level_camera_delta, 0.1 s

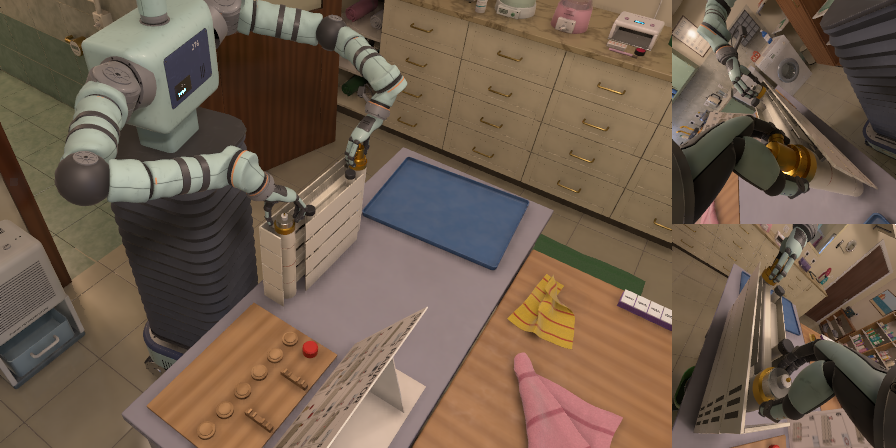R -86 870 916, -2 100 -1, 94 2 33, 47, tips 13 9 105, 20 69 105, 6 69 105. L 92 869 1159, 0 100 0, 58 0 81, 48, tips 13 -9 105, 20 -71 106, 5 -69 105. Base. Camera 1968, 3 69 72, 100 -4 0

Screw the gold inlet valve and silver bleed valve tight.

R502500499501453499501t500500500i500501500m500500500 L500501501500486500501t500500500i500500500m500500500 B500500500
